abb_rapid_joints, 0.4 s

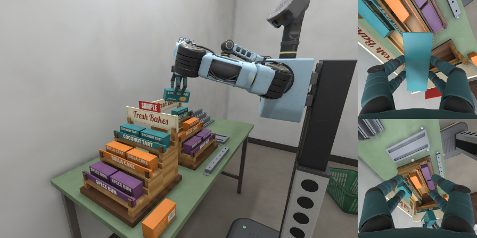R joints 104 69 -77 106 109 -100 -117, 444 -279 412, 9 23 -97, -93 37 0, 54, tips 18 -35 131, 19 35 131, -19 34 131, -19 -35 131. L joints 105 33 -86 93 93 -96 21, 521 114 385, 21 1 -98, -76 63 -16, 42, tips 19 29 131, 19 -29 131, -19 -29 131, -19 29 131. Torso joints 763. Base. Camera 4 895 532, 52 -80 -31, -84 -54 0
T_ROB_R: MoveAbsJ [103.6,69.4,-77.1,105.6,109.1,-100.5,-116.8], vmax, fine, tool0;
T_ROB_R: g_MoveTo 53.6;
T_ROB_R: Set_thumb [18.3,-34.9,130.5];
T_ROB_R: Set_index [18.6,34.8,130.5];
T_ROB_R: Set_middle [-18.6,34.1,130.5];
T_ROB_R: Set_ring [-18.6,-34.6,130.9];
T_ROB_L: MoveAbsJ [105.4,32.9,-86.0,92.7,92.7,-95.9,20.9], vmax, fine, tool0;
T_ROB_L: g_MoveTo 41.7;
T_ROB_L: Set_thumb [18.6,29.1,130.7];
T_ROB_L: Set_index [18.6,-28.9,130.8];
T_ROB_L: Set_middle [-18.6,-29.1,130.7];
T_ROB_L: Set_ring [-18.6,28.8,130.5];
Set_torso [762.7];
Set_base [0.0,0.0,0.0];

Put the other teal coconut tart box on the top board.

T_ROB_R: MoveAbsJ [103.6,69.4,-77.1,105.6,109.2,-100.5,-116.8], vmax, fine, tool0;
T_ROB_R: g_MoveTo 53.9;
T_ROB_R: Set_thumb [18.3,-35.1,130.5];
T_ROB_R: Set_index [18.6,35.2,130.5];
T_ROB_R: Set_middle [-18.6,34.1,130.6];
T_ROB_R: Set_ring [-18.6,-34.8,130.9];
T_ROB_L: MoveAbsJ [102.2,20.5,-89.9,74.5,87.1,-88.1,46.1], vmax, fine, tool0;
T_ROB_L: g_MoveTo 27.0;
T_ROB_L: Set_thumb [18.6,20.9,129.3];
T_ROB_L: Set_index [18.6,-14.7,127.0];
T_ROB_L: Set_middle [-18.6,-14.7,127.3];
T_ROB_L: Set_ring [-18.6,14.5,127.1];
Set_base [0.1,0.0,0.0];
